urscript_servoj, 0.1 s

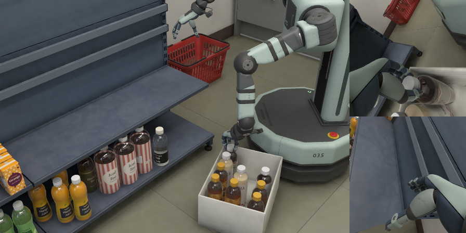R joints 149 -11 20 102 15 -10 14, 558 -62 629, 0 0 -100, 100 0 0, 81, tips 13 -10 103, 18 89 104, 3 90 105, -11 90 102. L joints 73 6 -18 81 -55 21 -75, 369 192 204, 0 0 -100, -46 89 0, 27, tips 13 -17 104, 18 -56 105, 3 -58 105, -10 -52 102. Torso joints 328. Camera 599 1616 1350, 1 -83 -56, -100 1 -3
servoj([2.5931, -0.1838, 0.3477, 1.7775, 0.2610, -0.1694, 0.2530]) # right
rq_move(0) # right
set_thumb([0.013, -0.010, 0.103]) # right
set_index([0.018, 0.089, 0.104]) # right
set_middle([0.003, 0.090, 0.105]) # right
set_ring([-0.011, 0.090, 0.102]) # right
servoj([1.2813, 0.1073, -0.3158, 1.4090, -0.9636, 0.3675, -1.3108]) # left
rq_move(168) # left
set_thumb([0.013, -0.017, 0.104]) # left
set_index([0.018, -0.056, 0.105]) # left
set_middle([0.003, -0.058, 0.105]) # left
set_ring([-0.010, -0.052, 0.102]) # left
set_torso([0.328])

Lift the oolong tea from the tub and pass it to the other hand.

servoj([1.2822, 0.1073, -0.3161, 1.4096, -0.9634, 0.3673, -1.3108]) # left
rq_move(216) # left
set_thumb([0.013, -0.034, 0.100]) # left
set_index([0.017, -0.046, 0.102]) # left
set_middle([0.003, -0.052, 0.103]) # left
